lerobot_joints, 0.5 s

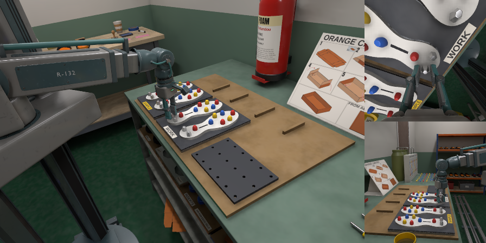R joints -64 79 22 22 0 -79 -109, 264 446 55, 0 0 -100, -12 -99 0, 23. Torso joints 706. Base. Camera 740 -208 525, -46 70 -54, 87 47 -12
{"j1.pos": -64.4, "j2.pos": 79.3, "j3.pos": 22.0, "j4.pos": 22.0, "j5.pos": 0.0, "j6.pos": -79.5, "j7.pos": -108.9, "grip.pos": 24, "t1.pos": 705.9, "forward.pos": 0.0, "left.pos": 0.0, "turn_left.pos": 0.0}

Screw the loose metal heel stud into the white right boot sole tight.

{"j1.pos": -64.6, "j2.pos": 79.3, "j3.pos": 22.5, "j4.pos": 22.5, "j5.pos": -0.3, "j6.pos": -79.6, "j7.pos": -137.7, "grip.pos": 24, "t1.pos": 705.9, "forward.pos": 0.1, "left.pos": 0.0, "turn_left.pos": 0.0}
